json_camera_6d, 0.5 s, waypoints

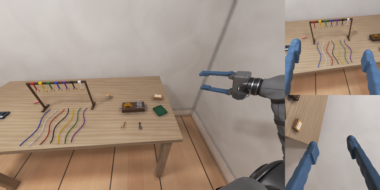R 297 -70 552, -63 -22 75, -32 -80 -50, 59. L -610 62 153, 7 -28 96, 98 20 -2, 124. Camera 1439, 0 -78 -62
{"right": {"position": [0.297, -0.070, 0.552], "rotation": [-0.707, 0.555, -0.438, -0.319, -0.803, -0.503], "gripper": 0.059}, "left": {"position": [-0.610, 0.062, 0.153], "rotation": [0.191, -0.939, -0.287, 0.979, 0.205, -0.017], "gripper": 0.124}}

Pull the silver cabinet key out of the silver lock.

{"right": {"position": [0.127, -0.042, 0.644], "rotation": [-0.434, 0.890, -0.141, -0.831, -0.456, -0.318], "gripper": 0.048}, "left": {"position": [-0.610, 0.062, 0.153], "rotation": [0.191, -0.938, -0.288, 0.979, 0.205, -0.018], "gripper": 0.124}}
